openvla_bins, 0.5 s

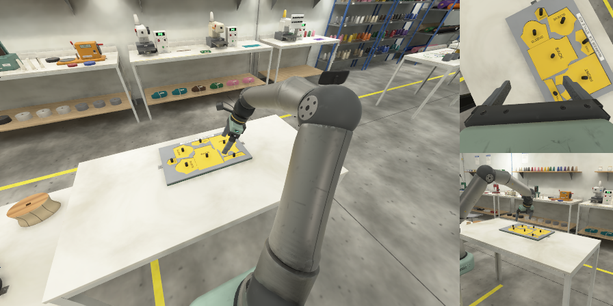R -22 -47 770, -43 69 59, -4 -67 75, 110. Base. Camera 631, 0 -75 -66

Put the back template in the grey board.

161 142 111 128 185 174 255 128 128 128
